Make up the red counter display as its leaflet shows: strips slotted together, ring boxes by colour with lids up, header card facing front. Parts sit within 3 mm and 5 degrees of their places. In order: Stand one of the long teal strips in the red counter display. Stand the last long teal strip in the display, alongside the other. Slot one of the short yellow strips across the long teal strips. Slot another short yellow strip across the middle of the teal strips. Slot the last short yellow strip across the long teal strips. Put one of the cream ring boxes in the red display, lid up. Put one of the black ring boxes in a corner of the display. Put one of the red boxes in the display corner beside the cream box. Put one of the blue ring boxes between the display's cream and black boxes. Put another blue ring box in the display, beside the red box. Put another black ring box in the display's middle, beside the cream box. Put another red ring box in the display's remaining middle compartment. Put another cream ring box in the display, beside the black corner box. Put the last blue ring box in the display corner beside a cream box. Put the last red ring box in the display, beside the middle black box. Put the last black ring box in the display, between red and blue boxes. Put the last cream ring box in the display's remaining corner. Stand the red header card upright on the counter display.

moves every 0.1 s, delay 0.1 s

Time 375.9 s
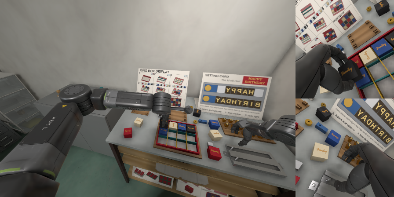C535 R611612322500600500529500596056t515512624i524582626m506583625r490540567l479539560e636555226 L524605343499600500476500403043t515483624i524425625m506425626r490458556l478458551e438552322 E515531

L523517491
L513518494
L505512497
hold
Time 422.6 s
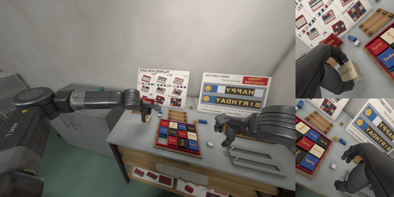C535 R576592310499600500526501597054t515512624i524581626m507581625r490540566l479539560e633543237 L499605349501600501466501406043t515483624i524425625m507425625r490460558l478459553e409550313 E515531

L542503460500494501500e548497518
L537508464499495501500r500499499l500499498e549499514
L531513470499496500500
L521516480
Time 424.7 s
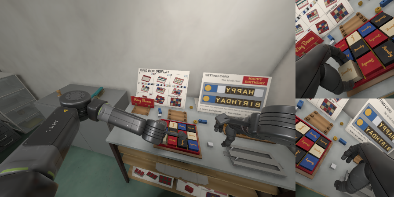C535 R576592310499600500526501597054t515512624i524581626m507581625r490540566l479539560e632543237 L519620330503600502475503403043t515483624i524425625m507425625r490457556l478458550e435557322 E515531

Lt500501500i500499500m500499500
Lt500501500i500499500
Lt500502500i500498500m500498500
Lt500502500i500497500m500497500
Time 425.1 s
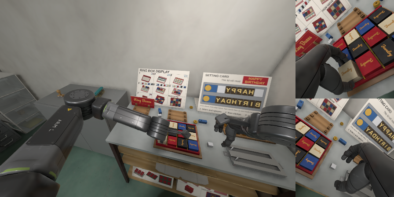C535 R576592310499600500526501597054t515512624i524581626m507581625r490540566l479539560e632543237 L519621330500600501475500403046t515485624i524424625m507424626r490457556l478458550e436557322 E515531

Lt500503500i500496500m500496500
Lt500502500m500496500r500501502l500501501
L499499499t500501500m500498500r500502506l501502505
Lr500501504l500502504
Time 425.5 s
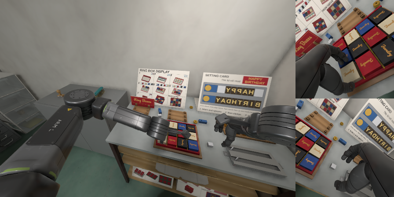C535 R576592310499600500526501597054t515512624i524581626m507581625r490540566l479539560e632543237 L519621330500600501475501403053t515488624i524420625m507420626r490457556l478458551e436557322 E515531

L499497499r500503504l501501506
L498487501r500502504
L497474504l501501504
L493464515l500500502e490478497
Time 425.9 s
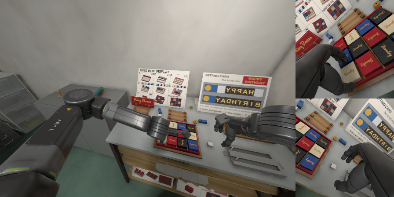C535 R576592310499600500526501597054t515512624i524581626m507581625r490540566l479539560e632543237 L519618330500600501475501403054t515488624i524419625m507419626r490461563l479461558e435555321 E515531

L488462526t500497500i499503500m500503500r500499502e483475495
L484466537t500491500i499509500m500509500l500500501e479481494
L482475543t500488500i500512500m500513500
L480483548501500500500t500489500i500512500m500513500
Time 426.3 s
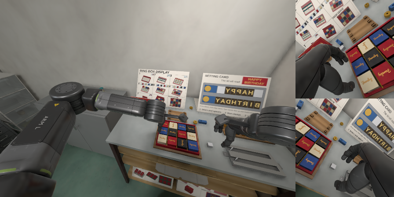C535 R576593310499600500526500597054t515512624i524581626m507581625r490540566l479539560e632543237 L515606340500600501474501403047t515485624i524423625m507422626r490460565l479461559e430548320 E515531

L480488549502501499500t500489500i500511500m500511500
L479492550t500491500i500505500
L479495550t500496500i500504500
L478497550502500500500t500501500i500501500e493501498
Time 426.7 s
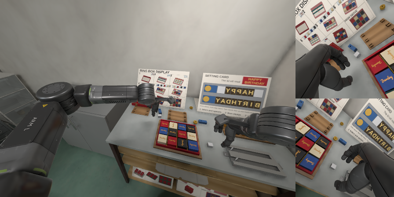C535 R576593310499600500526501597054t515512624i524581626m507581625r490540566l479539560e632543237 L508601359500600502474502404019t515471625i524437626m507437626r490460566l479461560e423548318 E515531

L479499550t501496498i500504499m499503498r500500499l500500499e497500499
L479499550502500499500t500498500i500501500m500500499r500500501l501500500
L480499550t501496499i500502499m500502499r499500500
L479500549502501499500t501494499i499503500m500503500r500500498l500500498
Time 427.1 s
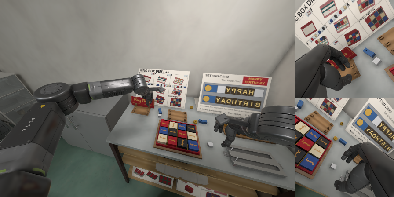C535 R576592310499600500526501597054t515512624i524581626m507581625r490540566l479539560e633543237 L499600380501600503473503404013t515468624i524440625m506440624r490460565l479461559e422549318 E515531

L481500547t501493498i499503499m500503499r500500497l500500497
L482502543t499502501i500498501m500498501r500500501l500500501
L485503536l500500502
L488504528
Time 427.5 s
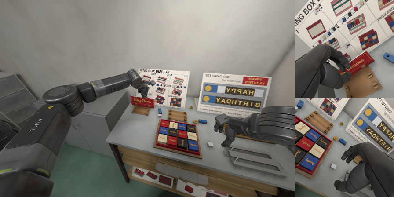C535 R576592310499600500526501597054t515512624i524581626m507581625r490540566l479539560e633543237 L491601399501600504472504404006t516463623i523441625m506441624r490460564l479461558e426552319 E515531

L492506521
L496504511501500500500t500501500
hold
hold
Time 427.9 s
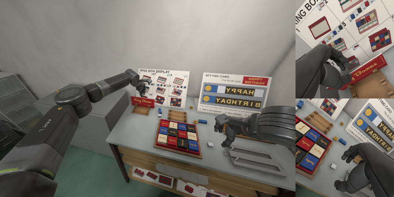C535 R576592310499600500526501597054t515512624i524581626m507581625r490540566l479539560e633543237 L488603409501600504472504404014t515468624i523439626m506439625r490460566l479461560e432555321 E515531

hold
hold
hold
L499508502
L498516503500499500500
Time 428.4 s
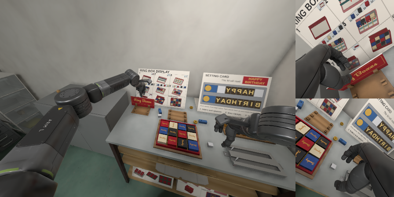C535 R576592310499600500526501597054t515512624i524581626m507581625r490540566l479539560e633543237 L488603409501600505472505404014t515468624i523439626m506439625r490460566l479461560e432555321 E515531

L498521502e504507501
L499517501
L499510500
hold
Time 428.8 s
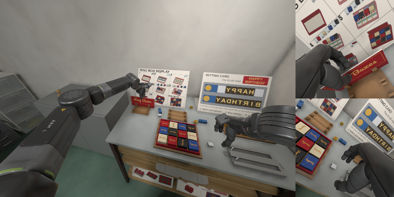C535 R576592309499600499526501597054t515512624i524581626m507581625r490540566l479539560e633543237 L487610410501600505473505404014t515468624i523439626m506439625r490460566l479461560e433557321 E515531

hold
Lt500497500i500504500m500503500
Lt500495500i500506500m500505500
Li500506500m500505500
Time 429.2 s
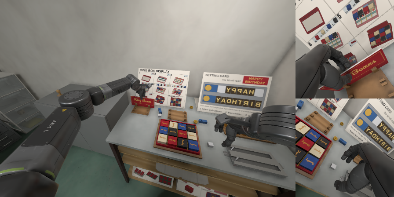C535 R576592309499600500526500597054t515512624i524581626m507581625r490540566l479539560e633543237 L487611410501600505473505404011t515467624i524440626m506440625r490460566l479461560e433557321 E515531

Lt500496500i500507500m500505500
Lt500496500i500506500m500505500
Lt500496500m500505500
Lt500499499m500501499
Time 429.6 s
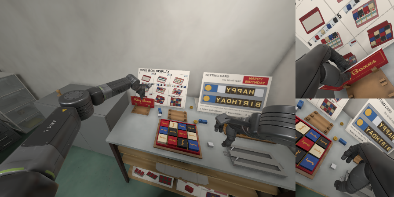C535 R576592309499600500526501597054t515512624i524581626m507581625r490540566l479539560e633543237 L487611410501600505473505404001t515463625i524447627m506446626r490460566l479461560e433557321 E515531

Lt501494498i499505498m500502498r500500499l500500499
Lt501489496i498506497m499503497r500500497l501500497
Lt501488496i498506497m499504498
L500497498t501488496i498507498r500500497l501499497
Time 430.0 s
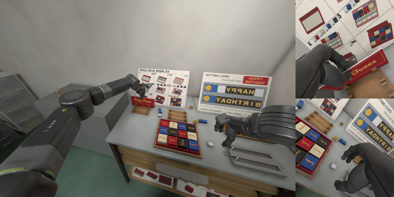C535 R576592309499600500526501597054t515512624i524581626m507581625r490540566l479539560e633543237 L487611410501600505473505404000t515462624i524448626m506448624r490460564l479461558e433557321 E515531

L500486498r500500497l501500497
L500473499m500504498
L502462497r500500497l500500498
L506460493
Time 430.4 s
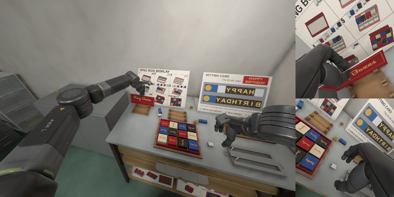C535 R576592309499600500526501597054t515512624i524581626m507581625r490540566l479539560e633543237 L487604410501600505473505404000t515462624i524448626m506448624r490460561l479461555e433555321 E515531

L517467483r500499497l500500498
L528478474e502485499
L538487467r500499498l500499498e505487499
L541491464e510489501
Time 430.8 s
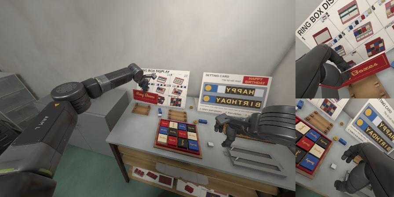C535 R576592310499600500526501597054t515512624i524581626m507581625r490540566l479539560e633543237 L496593403501600505473505404000t514462624i523449626m506447625r490459558l479461553e432549320 E515531

L542495463e511492500
L542496463r499499499l500499499e515493501
L542496463e519492501
L541497462
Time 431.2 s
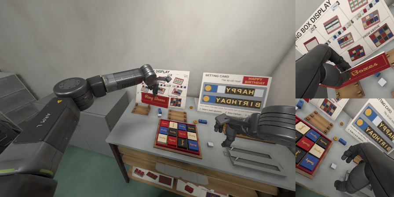C535 R576592310499600500526501597054t515512624i524581626m507581625r490540566l479539560e632543237 L513591388501600505473505404000t514462624i523449626m506447625r490459556l478459551e436545321 E515531

L542496462r500498499
R499499499 L542497462
L541498463
L540499464e530496498
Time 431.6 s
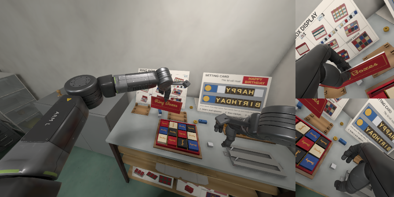C535 R576592310499600500526501597054t515512624i524581626m507581625r490540566l479539560e632543237 L530591374501600505473505404000t514462624i523449626m506447625r490457556l478459551e446543321 E515531

L536501468e530495497
L530503472
L522507479
L516509484
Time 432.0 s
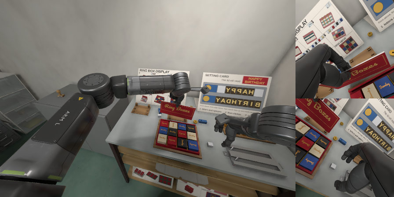C535 R575592310499600500526501597054t515512624i524581626m507581625r490540566l479539560e632543237 L544592362501600505473505404000t514462624i523449626m506447625r490457556l478459551e457542320 E515531

L508506492
hold
hold
L498499499
hold
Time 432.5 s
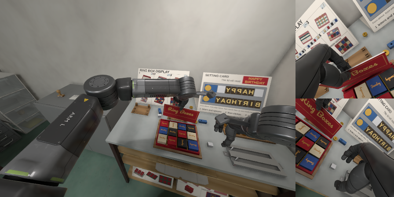C535 R575592310499600500526501597054t515512624i524581626m507581625r490540566l479539560e632543237 L548594359501600505473505404000t514462624i523449626m506447625r490457556l478459551e461543320 E515531

L498503499501499499500
L498509499501495497500
L498515498501493496500
L498517498502493497500
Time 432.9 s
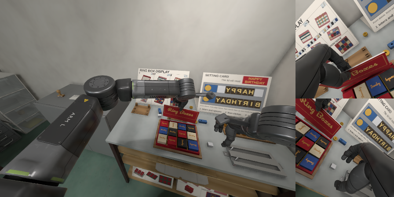C535 R575592310499600500526501597054t515512624i524581626m507581625r490540566l479539560e632543237 L547596359503600506476506403000t514462624i523449626m506447625r490457556l478459551e461544320 E515531

L498516498501495498500
L499513499
L499510500e502503500
L499505502
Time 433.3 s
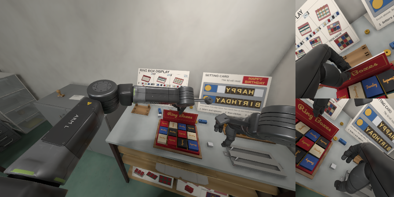C535 R575592310499600500526501597054t515512624i524581626m507581625r490540566l479539560e632543237 L547603358505600507483508402000t514462624i523449626m506447625r490457556l478459551e461548321 E515531

L500502503
L500503501
L498504500
L497502499
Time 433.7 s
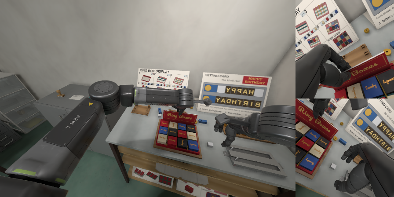C535 R575592310499600500526501597054t515512624i524581626m507581625r490540566l479539560e632543237 L548605359505600507483508402000t514462624i523449626m506447625r490457556l478459551e462549321 E515531

L496500500
L496499500
L496500500
L497502499
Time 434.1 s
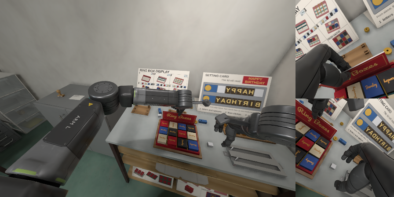C535 R575592310499600500526501597054t515512624i524581626m507581625r490540566l479539560e632543237 L547606359505600507483508402000t514462624i523449626m506447625r490457556l478459551e461549321 E515531

L499504499501500500500
L501503498501500502500
L502501497
hold
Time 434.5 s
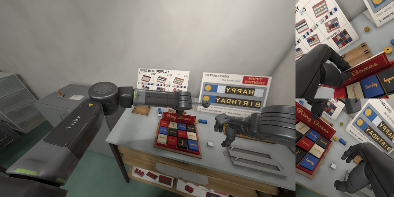C535 R575592310499600500526501597054t515512624i524581626m507581625r490540566l479539560e632543237 L547608359505600508483508402000t514462624i523449626m506447625r490457556l478459551e462550321 E515531

hold
hold
L499502500
L499506499
